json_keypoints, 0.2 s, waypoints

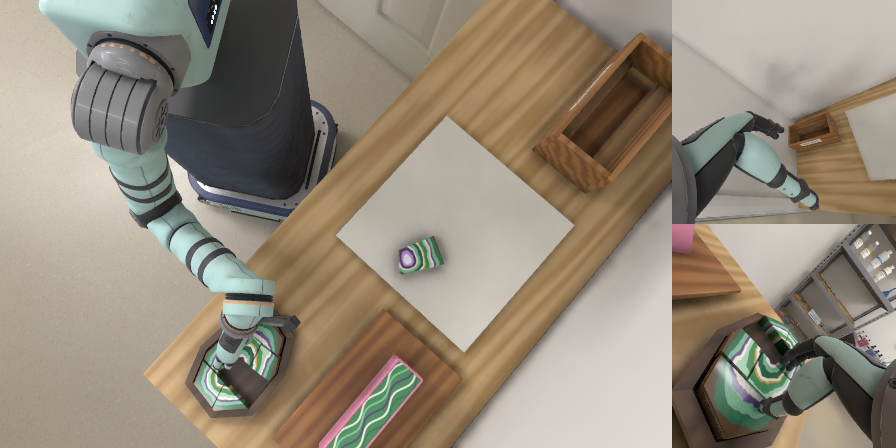R 191 -544 52, -1 0 -100, -38 -93 0, 53, tips 13 6 104, 18 72 106, 3 72 105. L 478 14 499, 0 0 -100, -100 0 0, 81, tips 13 10 103, 18 -89 104, 3 -90 105. Base. Camera 356 -422 1041, -4 14 -99, 98 21 -1
{"right": {"points": [191.7, -544.4, 172.4, 204.8, -510.6, 52.3, 177.0, -578.3, 52.5], "thumb": [12.5, 6.4, 104.5], "index": [17.5, 72.4, 105.6], "middle": [3.2, 72.0, 105.1]}, "left": {"points": [478.4, 14.3, 618.8, 427.6, 14.4, 499.0, 528.2, 14.6, 498.5], "thumb": [12.7, 10.3, 103.3], "index": [17.8, -89.1, 104.3], "middle": [3.5, -89.6, 105.2]}, "base": [0.0, 0.0, 0.000]}

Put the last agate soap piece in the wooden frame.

{"right": {"points": [196.8, -540.5, 187.6, 213.1, -499.7, 67.7, 180.7, -580.7, 67.5], "thumb": [12.5, -1.6, 104.5], "index": [17.5, 79.4, 105.5], "middle": [3.2, 80.0, 105.1]}, "left": {"points": [478.6, 14.4, 618.7, 427.7, 14.5, 499.0, 528.3, 14.6, 498.5]}, "base": [0.0, 0.1, 0.000]}
